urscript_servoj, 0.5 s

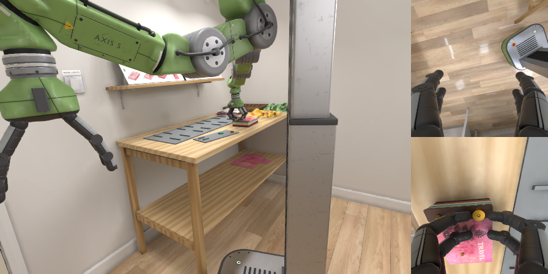R joints 72 23 33 28 25 -94 -23, 234 -721 38, -3 -10 -99, 94 -34 0, 25, tips 18 -20 130, 18 21 130, -18 21 131, -18 -20 131. L joints 56 -30 88 52 124 142 124, 291 509 195, 0 0 -100, -56 -83 0, 126, tips 18 74 147, 18 -74 147, -18 -74 147, -18 74 147. Torso joints 793. Base. Camera -43 743 324, 32 -91 -25, -95 -31 -7
servoj([1.2569, 0.3968, 0.5741, 0.4846, 0.4295, -1.6391, -0.4080]) # right
rq_move(204) # right
set_thumb([0.018, -0.020, 0.130]) # right
set_index([0.018, 0.021, 0.130]) # right
set_middle([-0.018, 0.021, 0.131]) # right
set_ring([-0.018, -0.020, 0.131]) # right
servoj([0.9806, -0.5233, 1.5305, 0.9156, 2.1691, 2.4868, 2.1585]) # left
rq_move(0) # left
set_thumb([0.018, 0.074, 0.147]) # left
set_index([0.018, -0.074, 0.147]) # left
set_middle([-0.018, -0.074, 0.147]) # left
set_ring([-0.018, 0.074, 0.147]) # left
set_torso([0.793])
set_base([0.000, 0.000, 0.0000])

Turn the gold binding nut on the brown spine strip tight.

servoj([1.2566, 0.3972, 0.5735, 0.4847, 0.4288, -1.6379, -0.4080]) # right
rq_move(222) # right
set_thumb([0.018, -0.019, 0.130]) # right
set_index([0.018, 0.014, 0.130]) # right
set_middle([-0.018, 0.012, 0.131]) # right
set_ring([-0.018, -0.012, 0.131]) # right
set_base([0.000, 0.000, -0.0001])
